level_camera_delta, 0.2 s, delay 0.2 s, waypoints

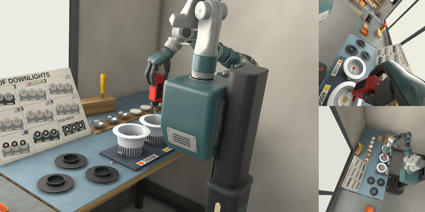R 27 395 1414, -4 100 5, -81 0 -58, 36, tips 15 18 125, 23 69 125, 5 70 126, -10 43 56, -22 42 50. Base. Camera 664, 3 33 94, 100 -9 0

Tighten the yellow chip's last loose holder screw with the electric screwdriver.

R498508502500500500485t500532490i498484495m500484493r500500500l501499501 B500500500
